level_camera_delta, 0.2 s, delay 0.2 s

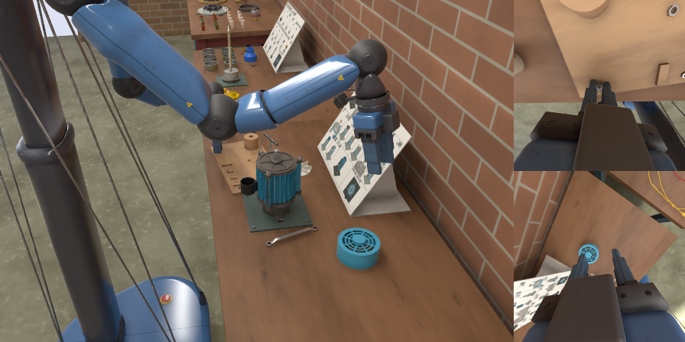R 252 540 848, 20 97 -17, -64 0 -77, 46. L -163 883 1504, 0 100 0, -6 0 -100, 13. Base. Camera 906, -1 55 84, 100 2 0

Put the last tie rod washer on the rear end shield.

R500500500 L505471489501511500497 B500500500
